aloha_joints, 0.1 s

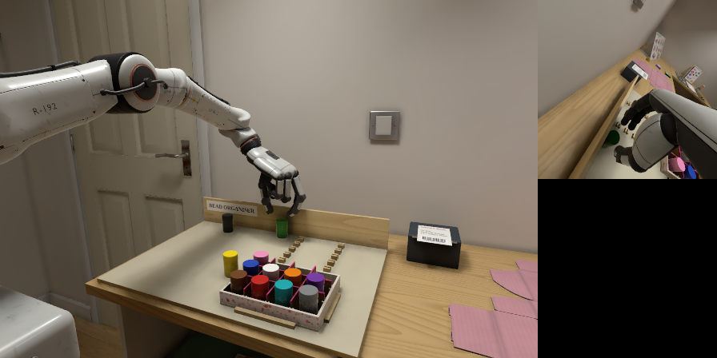R joints -3 68 40 -66 92 74, 829 -97 106, -1 0 -100, 3 -100 0, 46, tips 21 32 176, 34 100 178, 9 101 178, -14 57 94, -30 56 84. Torso joints 569. Base. Camera -26 -472 410, 88 42 -22, 43 -90 -2
[-0.049, 1.179, 0.706, -1.144, 1.597, 1.295, 0.34, 0.021, 0.032, 0.176, 0.034, 0.100, 0.178, 0.009, 0.101, 0.178, -0.014, 0.057, 0.094, -0.030, 0.056, 0.084, 0.569, 0.000, 0.000, 0.000]

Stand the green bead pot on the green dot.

[-0.052, 1.297, 0.497, -1.179, 1.710, 1.228, 0.34, 0.021, 0.032, 0.176, 0.034, 0.100, 0.178, 0.009, 0.100, 0.178, -0.014, 0.057, 0.094, -0.030, 0.056, 0.084, 0.569, 0.000, 0.000, 0.000]
